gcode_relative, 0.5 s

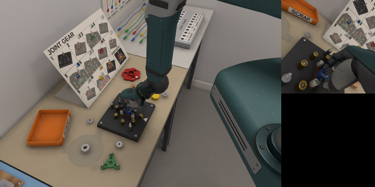R 393 360 50, 0 0 -100, 70 71 0, 23, tips 15 29 124, 23 67 125, 7 66 125. Base. Camera -177 401 733, 69 -11 -72, -15 -99 1

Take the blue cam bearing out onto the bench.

G91 G1 X0.0 Y0.3 Z11.0 A0.0 B0.0 C0.0 S6.9
M100 (thumb) -0.7 3.0 -1.1
M100 (index) 0.1 -3.2 -0.9
M100 (middle) 0.1 -2.0 -0.4
